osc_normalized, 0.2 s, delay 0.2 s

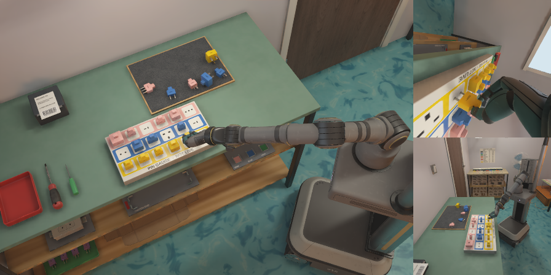R 714 138 83, 62 -56 -54, 65 76 -4, 3, tips 14 27 104, 13 52 105, 5 34 53. Base. Camera 348 883 1415, 19 -48 -85, -95 -32 -3

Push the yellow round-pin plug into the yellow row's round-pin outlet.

[-0.004, -0.003, -0.047, 0.000, 0.000, 0.000, 1.00, 0.000, 0.000, 0.000, 0.000, 0.000, 0.000, 0.000, 0.000, 0.000, 0.000, 0.000, 0.000]
